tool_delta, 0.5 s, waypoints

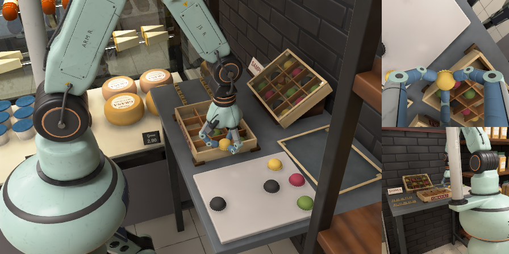R 51 687 792, 0 100 -1, -52 1 86, 34, tips 0 -25 132, 22 12 132, -22 12 133. Base. Camera 732, -4 61 79, 100 7 0

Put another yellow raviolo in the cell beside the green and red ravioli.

R461621499499500500485t500504498i492497496m507495496 B500500500
